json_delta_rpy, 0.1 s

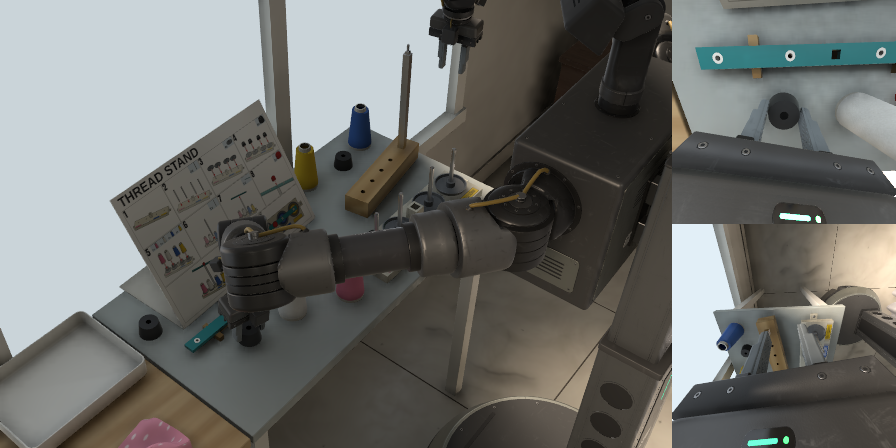R 550 -340 254, 0 0 -100, -99 -17 0, 38. L 509 407 37, 17 -5 -98, -27 -96 0, 42. Camera -303 1138 1309, 46 -57 -68, -78 -63 0

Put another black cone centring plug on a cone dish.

{"left": {"position": {"x": 0.1, "y": -1.3, "z": 21.1}, "grip": 0.32}}
